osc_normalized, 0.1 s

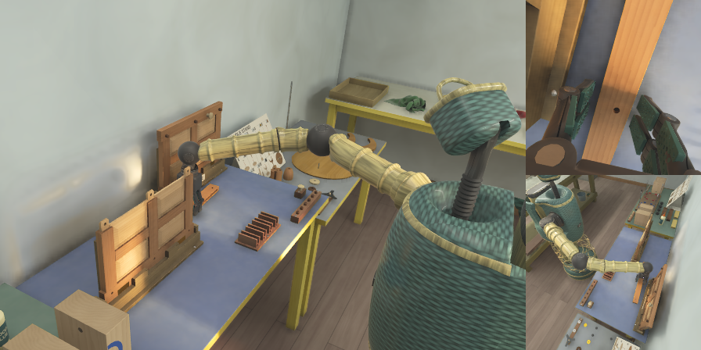R 967 -245 24, 0 0 -100, -100 -7 0, 60. Base. Camera 88 1049 995, 36 -81 -46, -89 -45 8

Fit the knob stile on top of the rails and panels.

[0.000, 0.002, 0.001, 0.000, 0.000, 0.000, 0.50, 0.000, 0.000, 0.000]
